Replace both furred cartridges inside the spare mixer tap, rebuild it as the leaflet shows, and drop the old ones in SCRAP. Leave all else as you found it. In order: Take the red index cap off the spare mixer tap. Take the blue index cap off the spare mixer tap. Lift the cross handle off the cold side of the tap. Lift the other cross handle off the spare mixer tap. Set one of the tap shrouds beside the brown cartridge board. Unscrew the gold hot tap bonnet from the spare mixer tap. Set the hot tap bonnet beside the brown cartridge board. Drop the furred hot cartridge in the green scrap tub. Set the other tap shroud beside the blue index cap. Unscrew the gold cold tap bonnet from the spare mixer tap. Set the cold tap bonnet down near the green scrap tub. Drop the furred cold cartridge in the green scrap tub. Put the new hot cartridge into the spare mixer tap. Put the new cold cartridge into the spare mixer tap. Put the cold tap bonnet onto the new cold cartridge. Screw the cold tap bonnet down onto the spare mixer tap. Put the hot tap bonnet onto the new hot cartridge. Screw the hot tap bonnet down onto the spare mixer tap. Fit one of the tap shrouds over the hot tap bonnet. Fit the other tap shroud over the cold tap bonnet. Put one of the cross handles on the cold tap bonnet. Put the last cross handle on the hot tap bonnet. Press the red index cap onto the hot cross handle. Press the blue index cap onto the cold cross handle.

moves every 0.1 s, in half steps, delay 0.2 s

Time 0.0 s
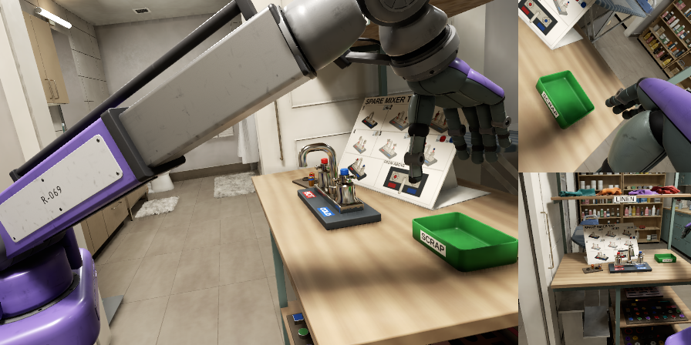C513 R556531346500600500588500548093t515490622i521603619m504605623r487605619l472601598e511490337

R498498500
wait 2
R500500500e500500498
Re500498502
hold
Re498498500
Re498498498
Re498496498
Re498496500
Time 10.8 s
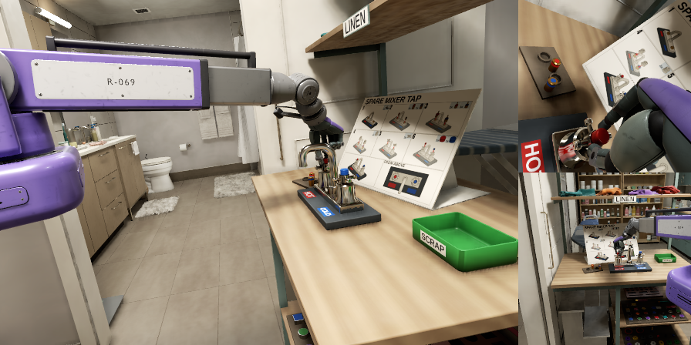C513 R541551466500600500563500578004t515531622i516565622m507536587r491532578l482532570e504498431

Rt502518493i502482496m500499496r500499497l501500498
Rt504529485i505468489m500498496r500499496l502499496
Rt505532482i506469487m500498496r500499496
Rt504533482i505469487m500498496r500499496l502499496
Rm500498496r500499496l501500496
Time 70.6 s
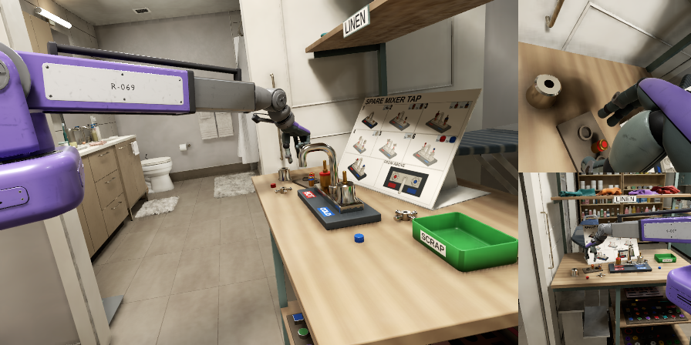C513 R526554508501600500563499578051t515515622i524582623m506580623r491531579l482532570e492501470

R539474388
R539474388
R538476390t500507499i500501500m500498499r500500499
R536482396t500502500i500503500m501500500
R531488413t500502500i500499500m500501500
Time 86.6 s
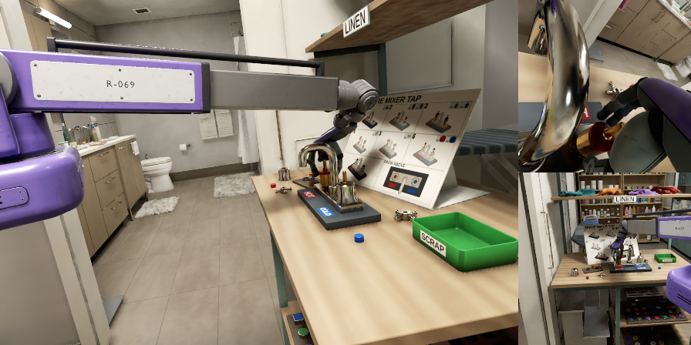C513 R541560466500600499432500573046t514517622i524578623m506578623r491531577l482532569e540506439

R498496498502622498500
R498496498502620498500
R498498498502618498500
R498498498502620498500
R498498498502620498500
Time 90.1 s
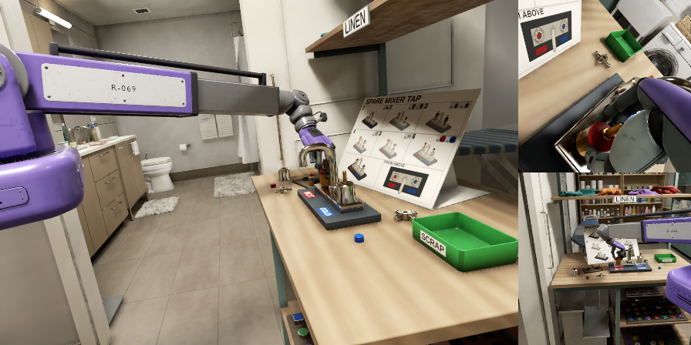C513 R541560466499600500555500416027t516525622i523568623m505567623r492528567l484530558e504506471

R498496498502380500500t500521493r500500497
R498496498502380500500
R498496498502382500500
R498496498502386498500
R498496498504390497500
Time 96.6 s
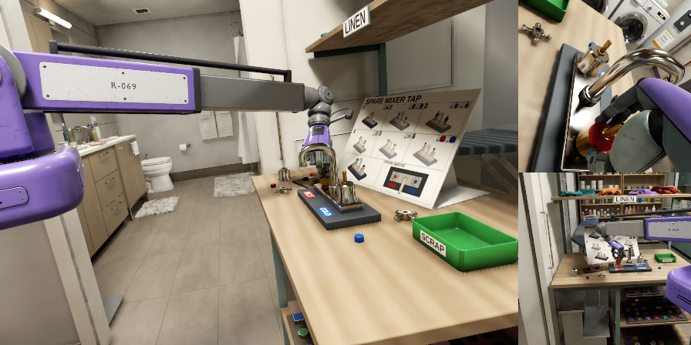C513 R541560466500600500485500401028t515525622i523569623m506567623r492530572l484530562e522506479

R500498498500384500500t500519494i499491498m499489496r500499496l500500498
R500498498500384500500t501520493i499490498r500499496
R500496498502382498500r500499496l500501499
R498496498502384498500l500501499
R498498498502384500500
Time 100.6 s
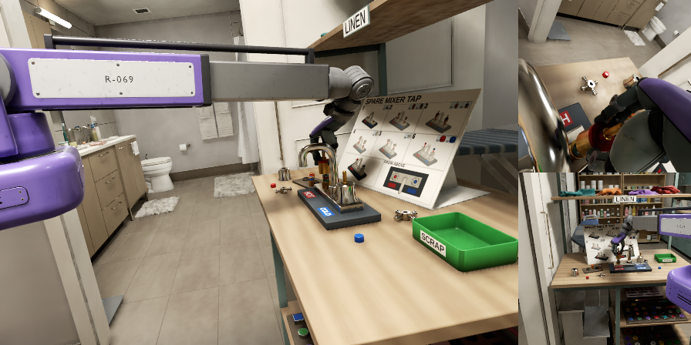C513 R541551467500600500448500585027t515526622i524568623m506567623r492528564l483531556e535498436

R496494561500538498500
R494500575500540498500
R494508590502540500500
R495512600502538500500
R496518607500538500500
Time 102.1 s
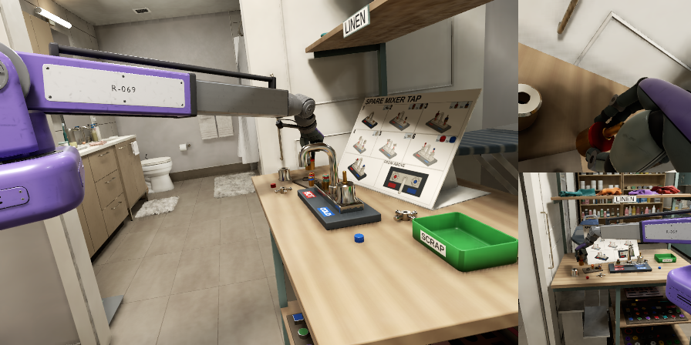C513 R540565534500600500541500591027t515526622i524568623m506567623r492528564l483531556e513510490

R499522536500536498500
R498516516500526498500
R499516506502514498500t500514496i498492499m500491497
R500512498500506500500t500505499i499497500m500497499r500500499
Rt500499500i500501500m500501500r500500501l499500500
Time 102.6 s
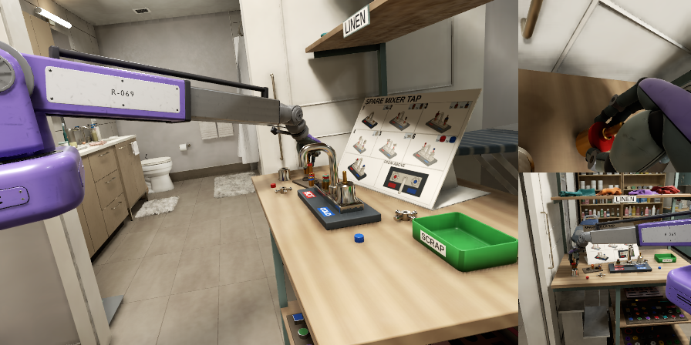C513 R539570542500600500561500579027t515526622i524568623m506567623r492528564l483531556e508515500

R498498498r499500500l499500500
Ri500501500m500501500r500500499l501500500
Rt500500499i500501500m500501500r500500499l501500500
R500498498t500498500i500503500m500503500
Rt500494500i500507500m500508500r500500503l500500502
Rt500491500i500510500m500510500r500501506l500500509
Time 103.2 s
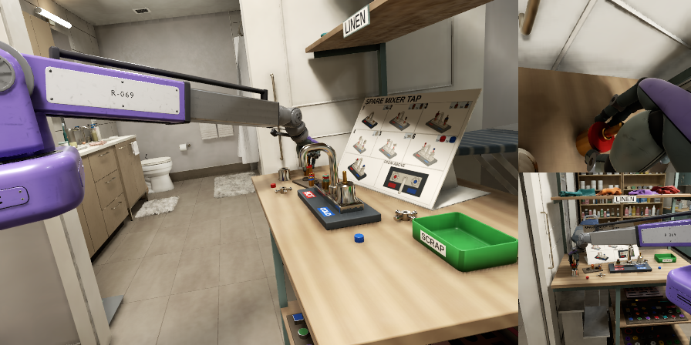C513 R539572543500600500562500578032t515523622i524571623m506570623r492528564l483531556e508516501

Rt500493500i500507500l500500507
Rr499502509l500501509
hold
Rr499502505l500501505
Rl500501504
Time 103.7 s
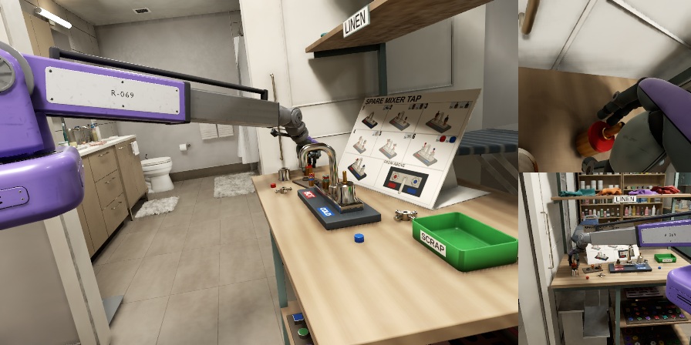C513 R539572543500600500562500578050t515515622i524580623m506580623r492530574l483531565e508516501

Rr500501502
R500494498
R500490498
R499474496l500501501
R499452496500504500500
R500426486500510500500t500502500i500497500m500496500
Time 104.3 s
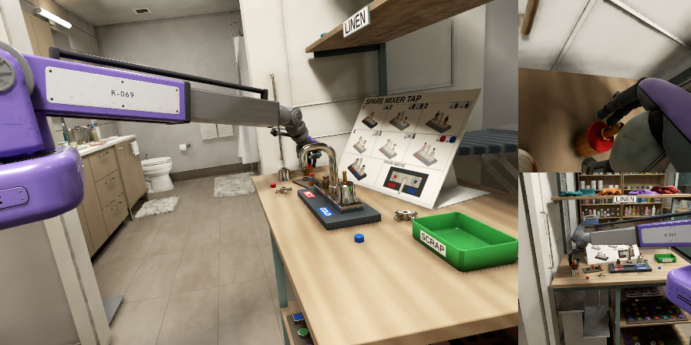C513 R539571543500600500562500578050t515515622i524580623m506580623r491532579l482532570e508515501

R500408468500516500500t500506500i500496500m500494500
R500406441500522500500t500504500i500496500
R501418417500524500500t500503500i500495500m500494500
R502440399500524500500i500495500
R503456387500522500500t500501500
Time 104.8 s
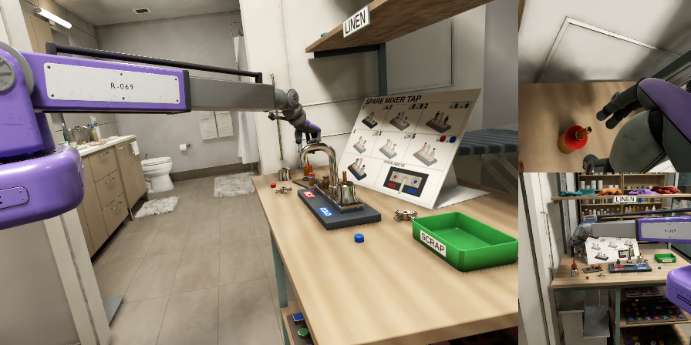C513 R539553535500600500571500570041t515519622i524576623m506574623r491532579l482532570e504498493

R502470383500522500500t500503500
R504480380500520500500t500504500
R504490380500520500500t500504499i499497499m500498499r500500499
R504498378498518500500t500501500i500499500m500501500
R502504379498520500500t500501500m500501500
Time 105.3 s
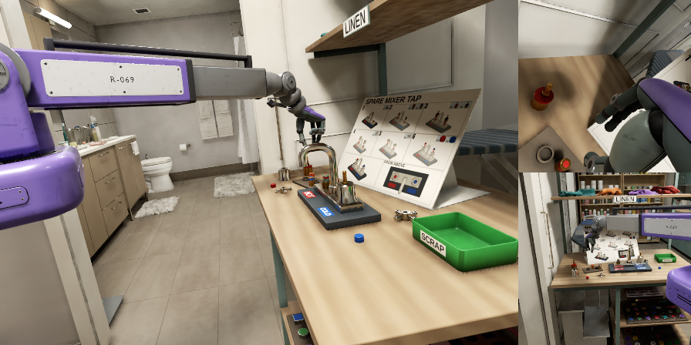C513 R540544508500600501583500556034t515522622i524572623m506571623r491532579l482532570e500492470

R502508379498520500500m500501500
R502512381500522500500
R504518382500526500500
R502520397498528500500
R502522425498526500500
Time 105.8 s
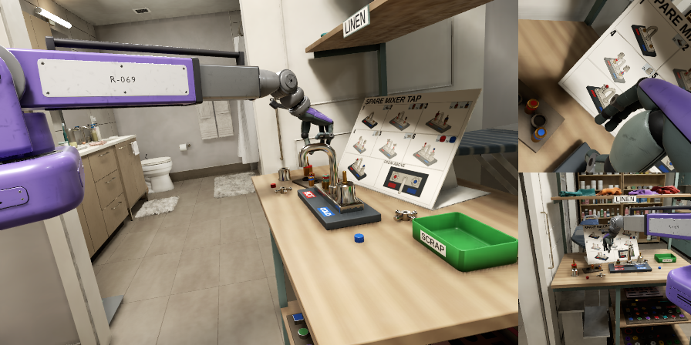C513 R541546482500600501591500542032t515523622i524571623m506571623r491532578l482532570e496493452

R500516458498520498500
R500508482
R499502494498504500500
hold
R500498500
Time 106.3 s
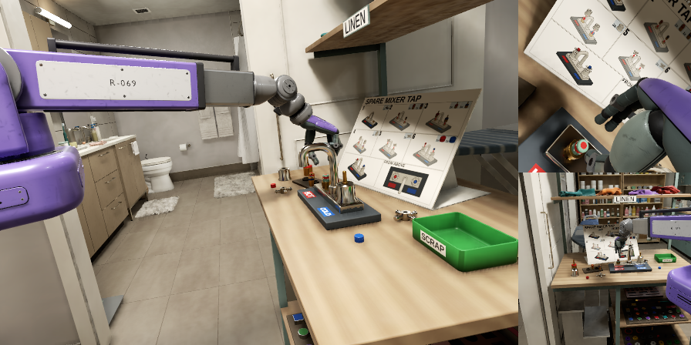C513 R541550466500600500597500525032t515524622i524571623m506571623r491532578l482532570e493497442

hold
hold
R498516498
R498536498
R500548500
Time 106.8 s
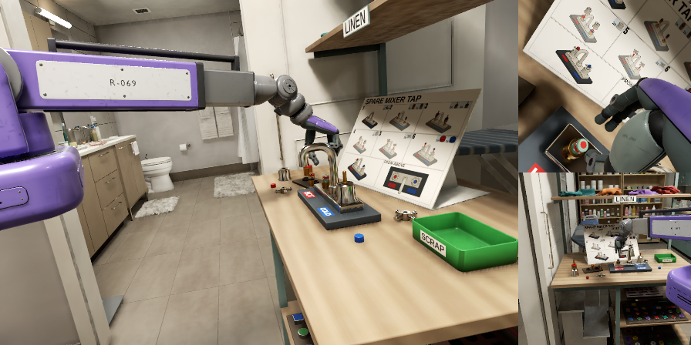C513 R541550466500600500597500525032t515524622i524571623m506571623r491532578l482532570e494497442

R500546500t500501500i500497500m500499500
R500538498t500505500i500494500m500495500
R498526498i500494500
R500514498t500504500i500494499m500495500
Rt500504500i500494499m500495500
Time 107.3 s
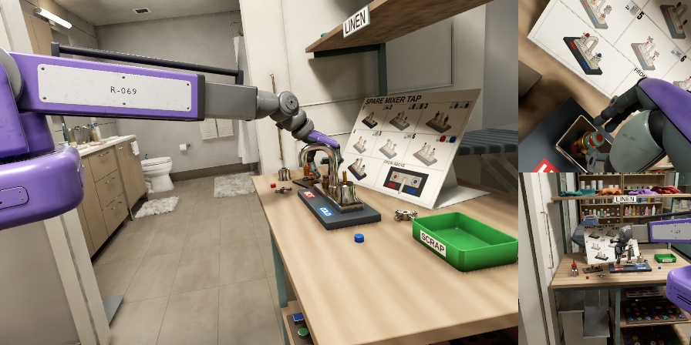C513 R541561466500600500597500525024t515527622i524566623m506567623r491532578l482532570e494506443

R500498498t500504500i500495499m500496500
Rt500504500i500498500m500495500
Rt500504500i500499500m500495500
Rt500504500i500499500m500495500
Rt500499500i500496499m500501500
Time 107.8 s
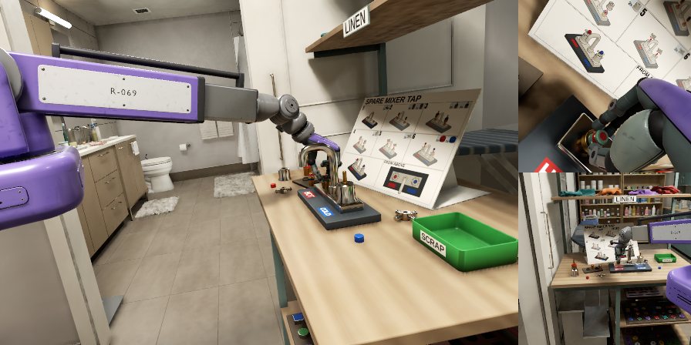C513 R541562466500600500597500525014t515532622i524560622m506561623r491532578l482532570e494507443

Ri500495499m500501500
Rt500503499i499499500m500497499
R500492498t500509498i499498500m500494499r500499498l501500499
R500480498t500508498r500499496l501499496
R500454498t500508498i499496499m499495498
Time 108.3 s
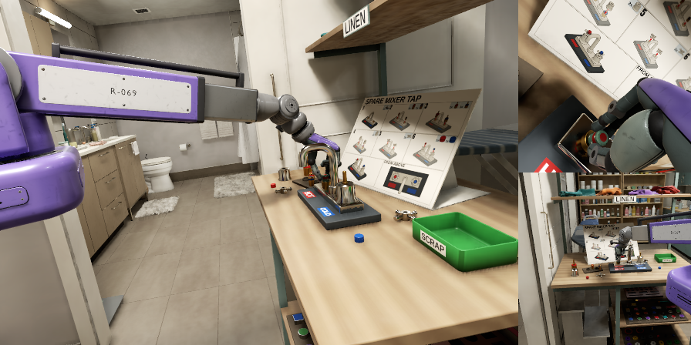C513 R541562466500600500597500525013t515532622i524558622m507560623r491532578l482532570e494507443

R498426498t500508497r500499496l501499496
R500400498t500509497i499496499m499494497r500499496l501499496
R499388496500496500500m500495498r500499496
R506384485500490500500t500510497i499496499r500499496l501500496
R514388468500484500500t501511497m500494498r500499496l501500496
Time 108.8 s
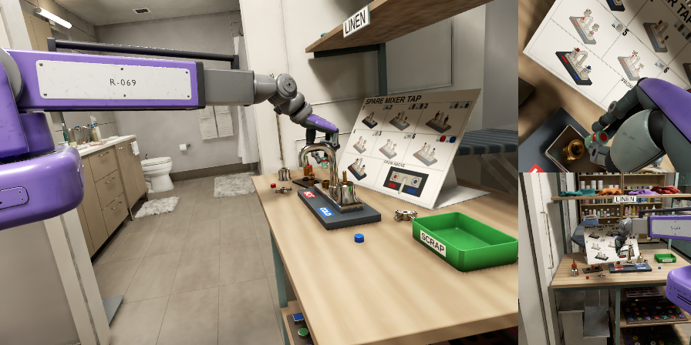C513 R541544466500600500597500526010t515533622i524558622m506559623r492530572l483531563e494492442

R524406442502480500500t501513496i499495499m500493497r500499496
R535430419502478500500r500499496l501500497
R541462402500480500500r500500496
R546486395500482500500r500500496l500500498
R548508393500482500500
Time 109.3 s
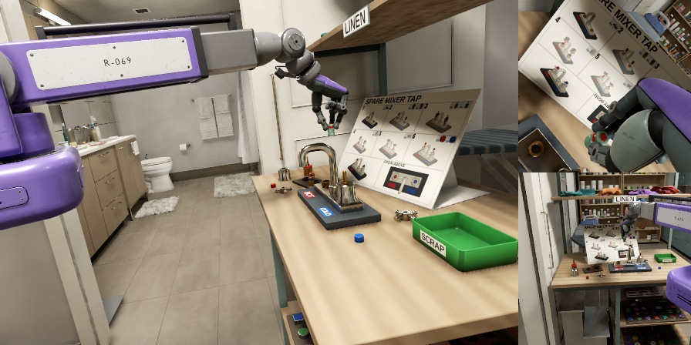C513 R546525454500600500592500539010t515533622i524557622m506559623r492529568l484531558e498477431

R548522393500484500500
R546532393500484500500t500512496r500500497
R544536395500486500500
R543542397498486500500
R543546399498486498500
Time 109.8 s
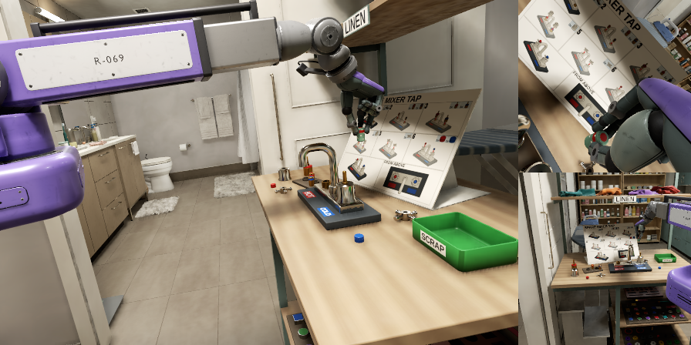C513 R559529426500600501585500553010t515533622i524557622m506559623r492528564l483531556e512480403

R543550401500486498500
R541552404500486500500
R541554404500486500500
R541556404498484500500
R540560406498482500500
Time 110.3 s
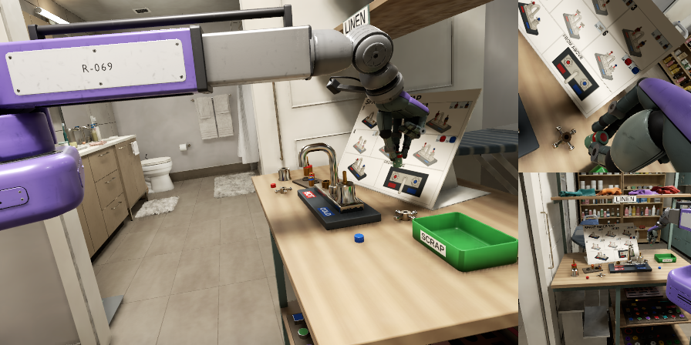C513 R569542402500600500578500563010t515533622i524557622m506559623r492528564l483531556e525490381

R538562410500480500500
R534558421500480500500
R526544442500480498500
R514528466500482498500
hold
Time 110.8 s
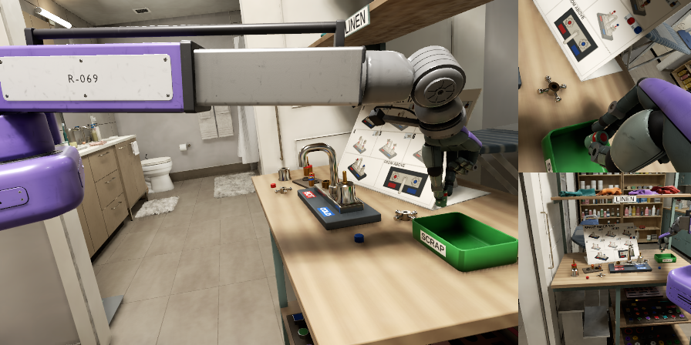C513 R578556382500600500566500575010t515533622i524557622m506559623r492528564l483531556e537503361

R499500496t500508497i500498499m500494497
hold
Rl501500501
hold
hold
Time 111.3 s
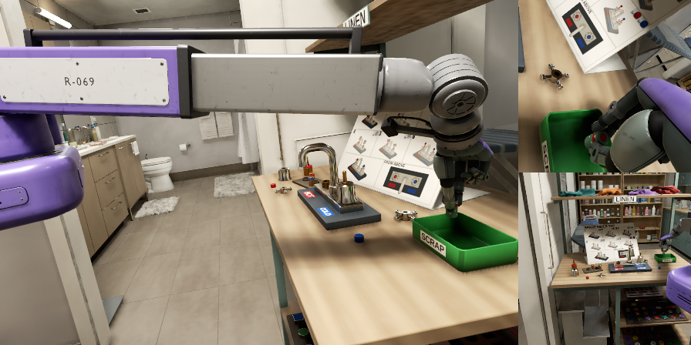C513 R579558380500600500563499578011t515533622i524557622m507559623r492528564l483531556e539504359

R498498502
hold
R498498502
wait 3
R498522500
R498546500500500502500
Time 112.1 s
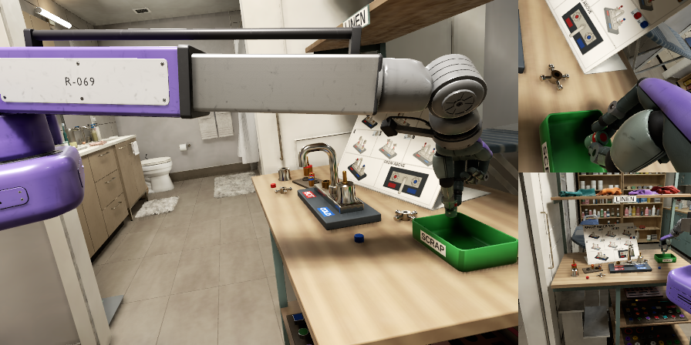C513 R579558380500600500563500578011t515533622i524557622m507559623r492528564l483531556e539504359

R498560502
R498552500t500507498i499499499m499496498r500501499l500500501
R498532500t500502500i500499500m500499500r500500499
R498514500t500499500i500501500m500501500r500499500l501500500
Rr500499500l501500500
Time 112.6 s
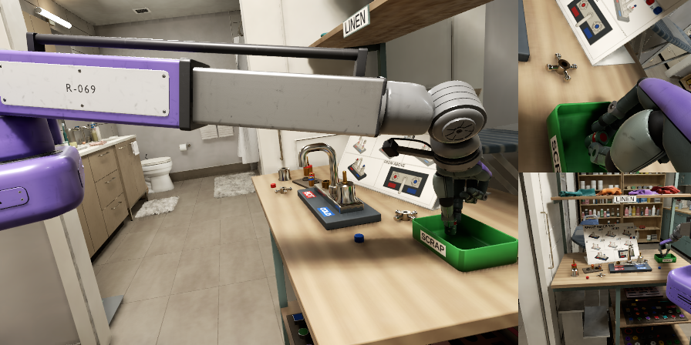C513 R579569380499600500563500578011t515533622i524558622m506559623r492529564l483531556e540514359

R498498500t500499499i500501500
Ri500501501m500501500
Rt500497500i500503501m500503500r500501500
Rt500494500i500508501m500507500r500500503l500500502
Rt500492501i500512501m500509500r499502506l499500508
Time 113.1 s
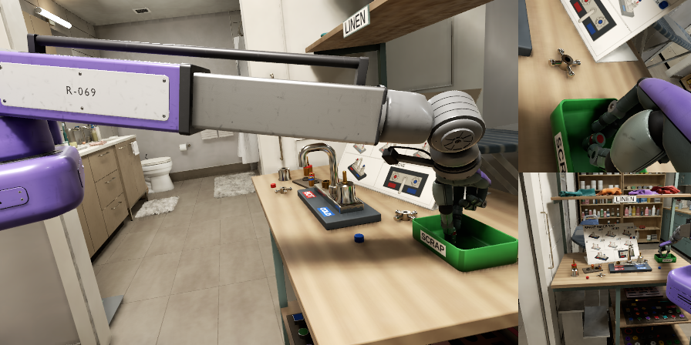C513 R579570380500600500563500578014t515531622i524559622m507561623r493528565l483531556e540515359

Rt500495500i500509500r499502507l499500507
Rr499501505l499501510
Rr500501503
Rt500501500r500501503
Rr500501503
